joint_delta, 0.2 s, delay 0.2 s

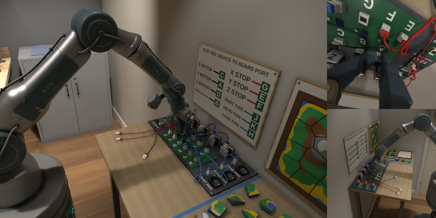R joints -30 41 94 7 24 -8, 619 349 47, 29 22 -93, -53 84 3, 15. Torso joints 159. Base. Camera 431 -500 628, 9 87 -49, 100 -8 5

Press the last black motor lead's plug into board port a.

R501507498502495497485 B500500500
